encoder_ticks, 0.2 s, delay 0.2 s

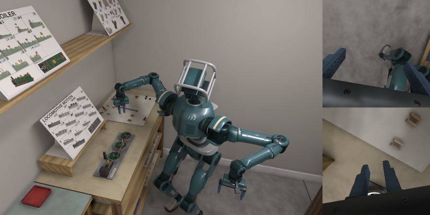R joints 78 122 -75 118 -82 91 -77, 204 -538 119, 0 0 -100, -96 27 0, 26. L joints 90 122 -100 141 -98 84 -135, 189 420 33, 0 0 -100, 42 -91 0, 110. Torso joints 356. Base. Camera 1050 703 1107, -61 -59 -54, -71 71 2
2931,3437,1199,3391,1115,3088,1168,26,3074,3437,906,3657,933,3000,508,110,356,0,0,2048

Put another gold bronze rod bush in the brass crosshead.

2945,3574,1143,3259,1111,3075,1070,26,3074,3437,906,3656,933,3001,509,110,356,0,0,2048
